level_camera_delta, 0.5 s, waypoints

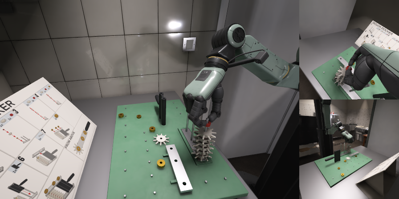R 156 262 334, 10 98 -18, -87 0 -49, 6, tips 22 37 128, 24 71 131, 8 53 78, -13 50 69. Base. Camera 422, -2 46 89, 100 4 0

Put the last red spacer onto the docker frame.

R500525500500500500494t500502499i500496498m500500500r500500500 B500500500
